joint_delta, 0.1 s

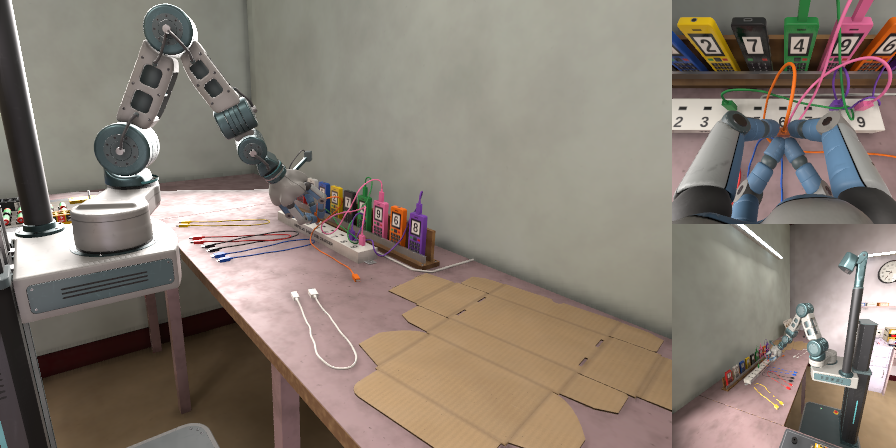R joints -65 90 18 137 -16 -13 113, 550 57 83, 65 0 -76, -55 -70 -46, 11, tips 0 -20 155, 19 0 156, 0 9 152, -8 0 152. Torso joints 575. Base. Camera -42 -921 416, 54 79 -30, 83 -56 1

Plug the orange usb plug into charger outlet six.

R500500500499500501500490t500518490i469499479m500479485r520500485 B500500500
